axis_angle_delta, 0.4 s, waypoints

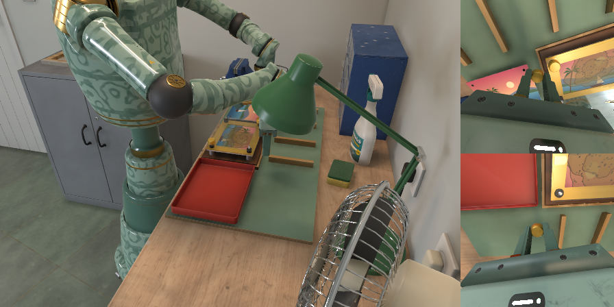R 459 -126 985, -1 1 -100, -18 98 1, 24. L 401 131 988, -1 -1 -100, -51 -86 1, 23. Base. Camera 584 -968 1534, -22 80 -56, 97 26 -1

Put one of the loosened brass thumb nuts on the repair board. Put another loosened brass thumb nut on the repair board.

right position: 2.1 -1.7 -2.7; rotation: -0.01 0.01 -1.00 48.2; gripper: 1.3
left position: 7.4 2.3 -1.5; rotation: 0.01 -0.02 -1.00 45.6; gripper: 1.3
base: 0.0 0.0 0.0
